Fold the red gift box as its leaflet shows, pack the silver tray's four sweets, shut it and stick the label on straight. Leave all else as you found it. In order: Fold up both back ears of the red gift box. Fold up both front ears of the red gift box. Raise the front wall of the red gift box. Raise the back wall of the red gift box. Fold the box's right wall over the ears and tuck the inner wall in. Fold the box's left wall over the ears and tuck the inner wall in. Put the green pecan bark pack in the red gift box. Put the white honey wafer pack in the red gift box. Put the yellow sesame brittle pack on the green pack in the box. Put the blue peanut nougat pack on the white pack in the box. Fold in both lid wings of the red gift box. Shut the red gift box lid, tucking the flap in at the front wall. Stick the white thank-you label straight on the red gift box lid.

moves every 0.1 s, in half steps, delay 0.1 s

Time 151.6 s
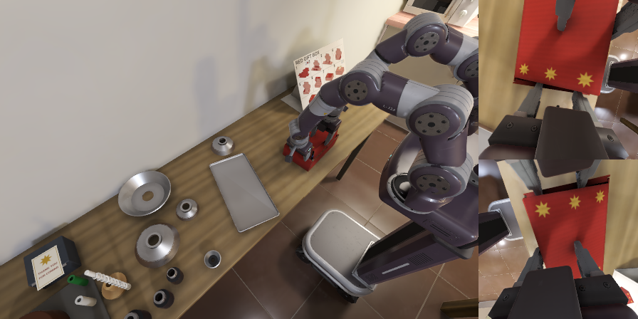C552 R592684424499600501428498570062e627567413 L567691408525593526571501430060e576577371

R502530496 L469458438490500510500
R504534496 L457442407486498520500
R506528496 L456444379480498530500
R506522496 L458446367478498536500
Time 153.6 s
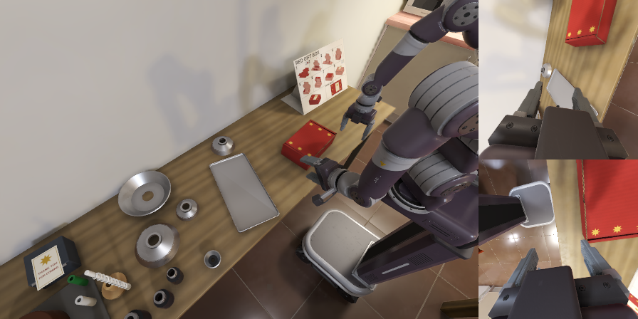C552 R630672422508599491429512569086e650550416 L557653364461556573541582460061e583552321

R582478499494500494500
R566482499496500494500
R540490499
hold
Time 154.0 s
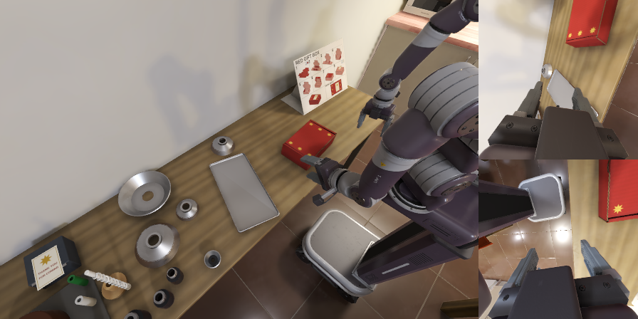C552 R645668422511599488429517569086e658546417 L558653364461555574541582460061e582552321

hold
hold
B500501500
B501505500
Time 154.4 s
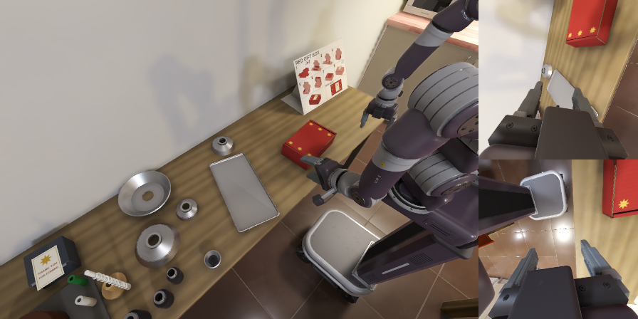C552 R646668422512598488429517569086e657546417 L557653364461555574541582460061e582552321

B501511500
B502517500
B502523500
B503528501
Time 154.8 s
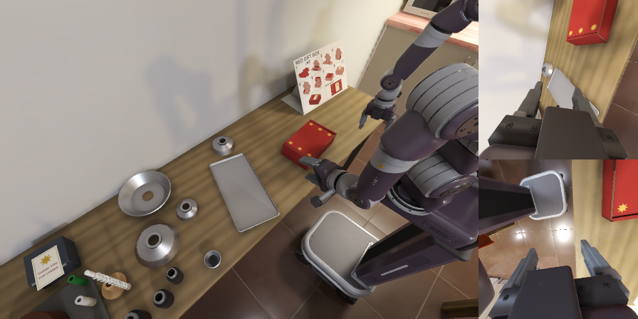C552 R642668419512599488429517569086e652546413 L554653361461555573541582460061e577552317

B504533501
B505539501
B505544501
B505549501
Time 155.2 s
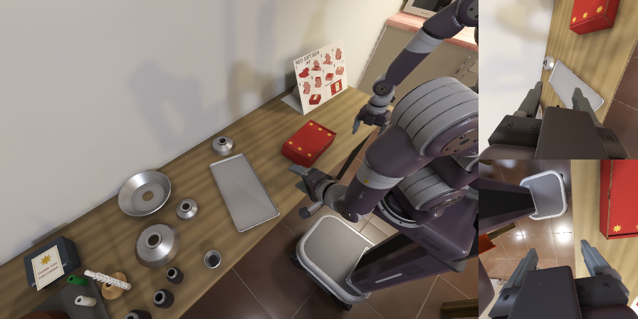C552 R631668410512599488429517569086e640546403 L543653351461555573541582460061e565552307

B506553501
B507557501
B507561501
B507565501
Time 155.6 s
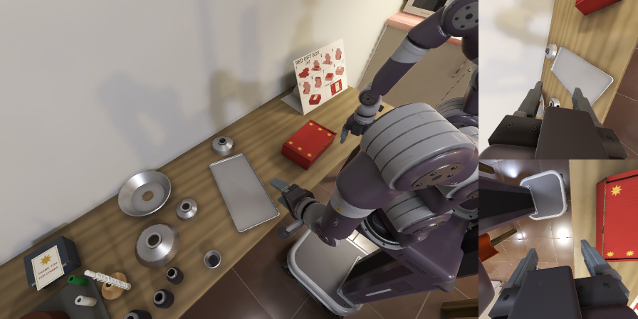C552 R613668395512599488429517568086e622546388 L525653336461555573541582460061e547552292

B508568501
B508570501
B508572501
B508573501
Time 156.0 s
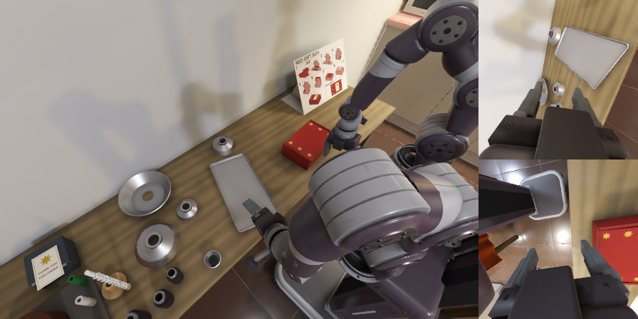C552 R590668377512598488429517568086e599546369 L503653318460555573541582460061e525552273

B508576502
B508576502
B509576501
B509576501
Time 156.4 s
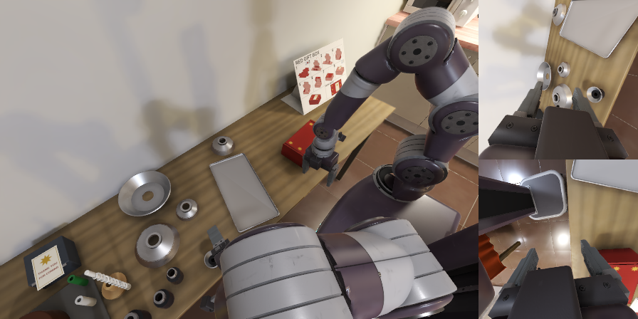C552 R566668356512599488429517568086e574546349 L478653297460555573542582461061e500552252

B509576501
B508574502
B508574501
B508572501
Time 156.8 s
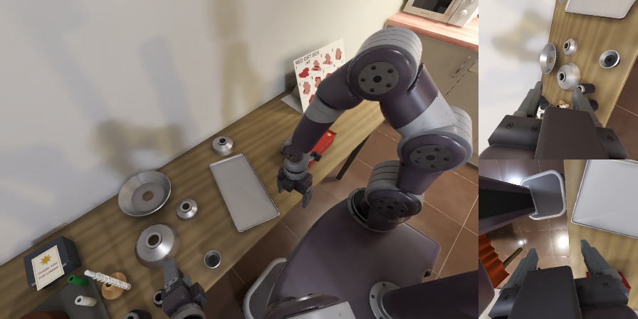C552 R541668336513598488428517568086e550546328 L454653276460555573542582461061e477552231

B508569501
B508567502
B507563501
B507560501
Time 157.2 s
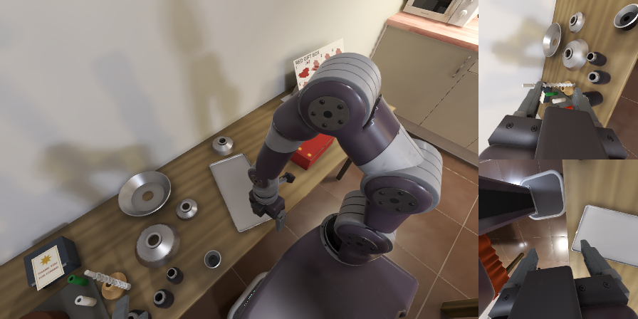C552 R519668317513598488428517567086e528546310 L432653257460555573542582461061e455552213

B506556501
B506551501
B505547501
B505543501
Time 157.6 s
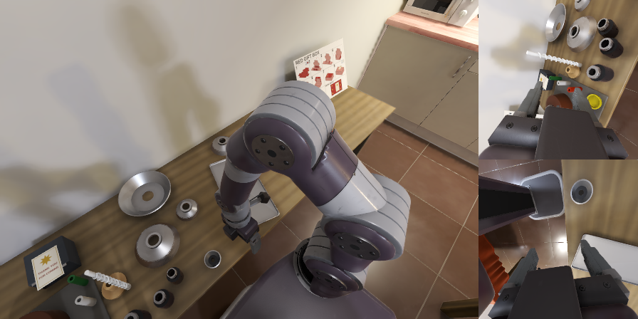C552 R501668302513598488428517567086e511546296 L414653242459555573542582461061e438552198

B504537501
B504532500
B503526500
B502521500
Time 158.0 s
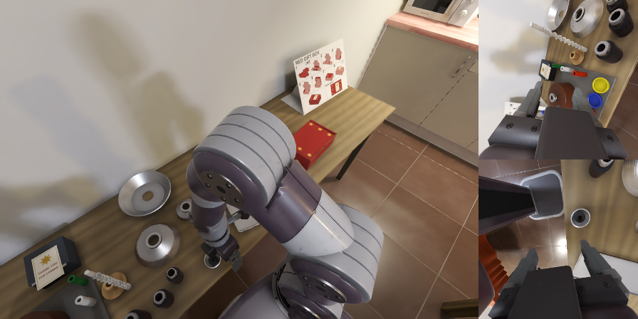C552 R489668292513598488428517567086e500546287 L403653232459555573542582461061e428552189

B501515501
B501510500
hold
hold
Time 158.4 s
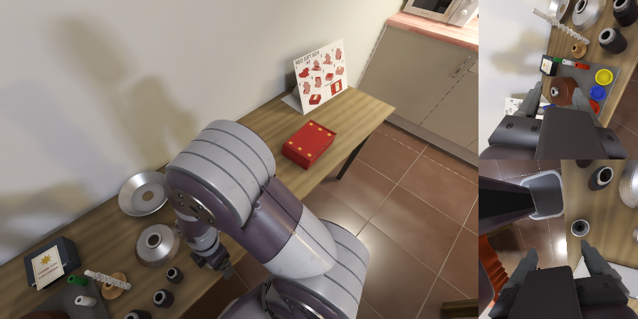C552 R485668288513599488428517567086e497546284 L398653228459555573542582461061e424552186

hold
hold
hold
L496498504500502498500
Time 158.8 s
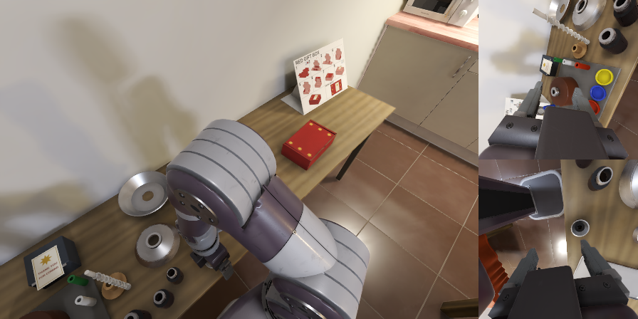C552 R486668289513598488428517567086e497546284 L399653229459555573542582461061e424552186

L474490528498512492500
L449486557496524486500
L423500577490524478500
L409522583484520476500
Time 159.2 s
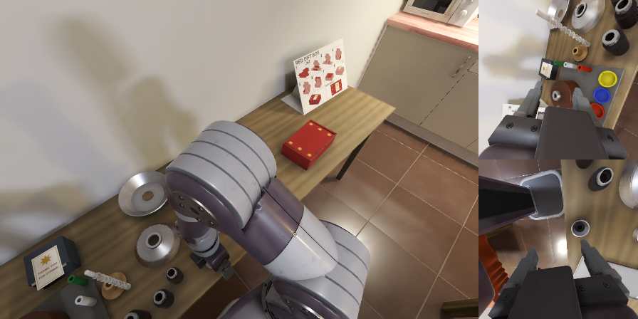C552 R486668289513599488428517567086e497546284 L391651236472560575543578455061e421550195

L399534583484512482500
L395536579484504488500
L395536581486498496500
L399532581490496502500
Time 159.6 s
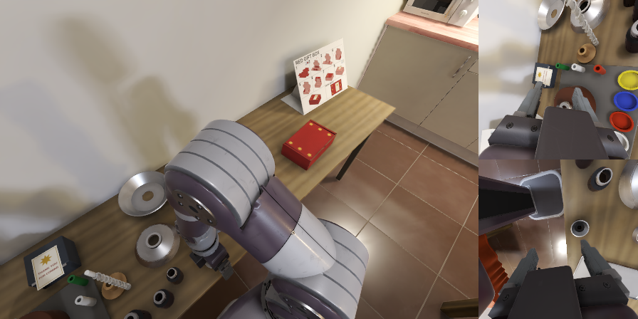C552 R485668289513599488428517567086e497546284 L370659254486571569549565442061e408558208

L409528579494494504500
L421522573496494506500
L439516559496494506500
L455510545498496506500
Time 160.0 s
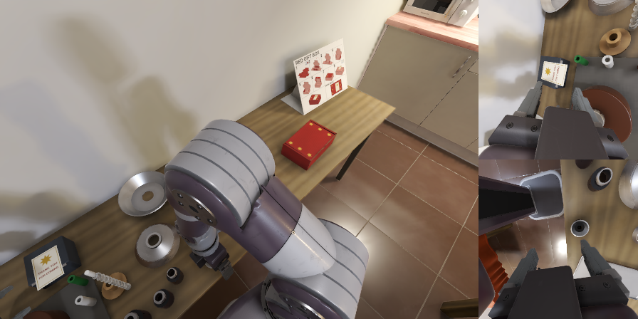C552 R485668289513599488428517567086e497546284 L353665270483574565549564441061e402568218

L476504524
L492500508
hold
hold
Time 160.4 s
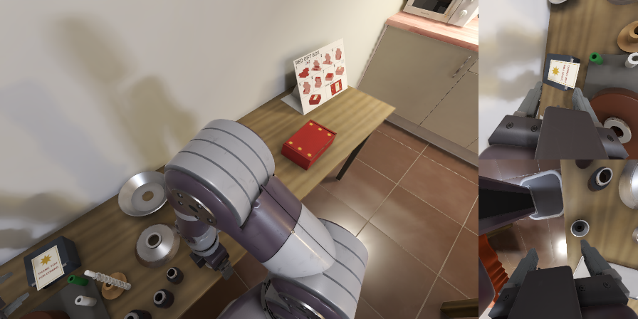C552 R485668289513599488428517567086e497546284 L348666274481574564549564441061e401571220

hold
hold
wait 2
L504496498
hold
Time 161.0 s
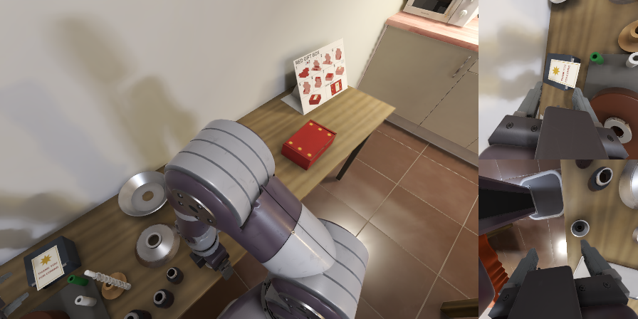C552 R485668289513598488428517567086e497546284 L348666274481574565549564441061e401570220

hold
hold
L506536512508500508500
L510572524514500514500
L508586534514500514500
